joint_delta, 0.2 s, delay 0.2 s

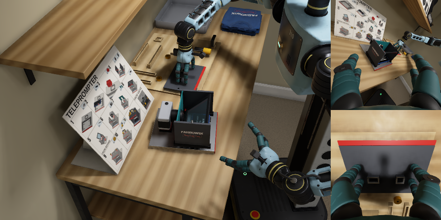R joints 69 64 -90 105 76 -74 -25, 437 -291 47, 0 0 -100, 36 93 0, 103, tips 19 -60 131, 19 60 131, -19 60 131, -19 -60 131. L joints 87 124 -119 125 -13 54 -172, 314 292 214, 48 -85 -20, -68 -51 53, 112, tips 19 66 131, 19 -66 131, -19 -66 131, -19 66 131. Torso joints 701. Base. Camera 521 958 1024, 1 -72 -69, -100 3 -5

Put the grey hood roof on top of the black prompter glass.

R492495497492495508500501t500500500i500500500m500498500r500501500 Li500500500r500499500 B500500500
